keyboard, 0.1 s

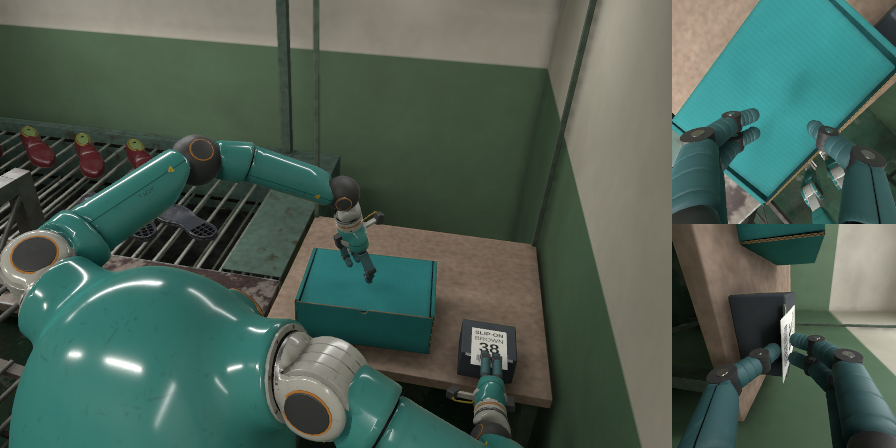R 335 919 872, 22 19 96, 2 -98 19, 8, tips 0 -12 145, 12 14 146, -12 12 147. L 69 822 1076, 20 96 19, 48 7 -88, 52, tips 0 34 145, 12 -35 146, -12 -35 146. Base. Camera 1756, 1 55 84, 100 -1 0

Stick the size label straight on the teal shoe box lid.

R> x8 thumb 0 2 0 index 0 -1 0 middle 0 -1 0 L> a1 r3 w11 k2 q5 l3 x10
